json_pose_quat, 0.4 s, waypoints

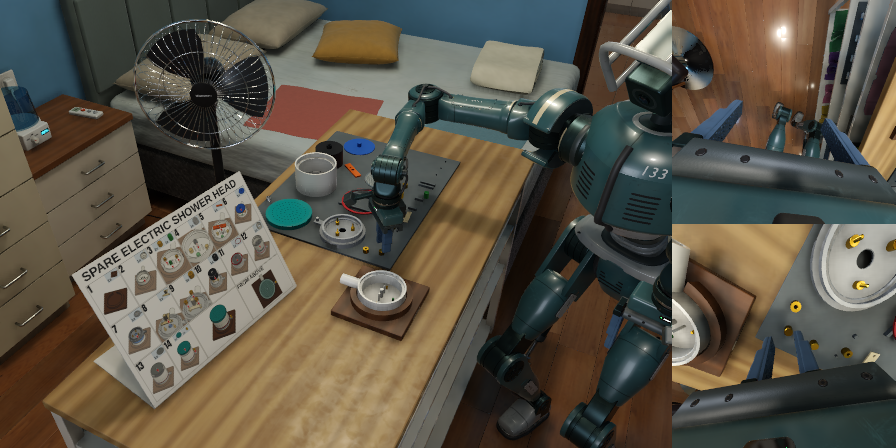R 427 -362 850, 0 0 -100, -36 -93 0, 28. L 435 276 1037, 1 0 -100, 22 -98 0, 110. Base. Camera 1212 490 1802, -47 -63 -61, -80 60 0
{"right": {"position": [0.427, -0.362, 0.850], "rotation": [0.001, 0.983, -0.182, 0.001], "gripper": 0.028}, "left": {"position": [0.435, 0.276, 1.037], "rotation": [0.000, -0.994, -0.111, -0.003], "gripper": 0.110}, "base": [0.000, 0.000, 0.000]}

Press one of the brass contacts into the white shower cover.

{"right": {"position": [0.425, -0.365, 0.840], "rotation": [0.001, 0.986, -0.169, 0.001]}, "left": {"position": [0.436, 0.276, 1.036]}}
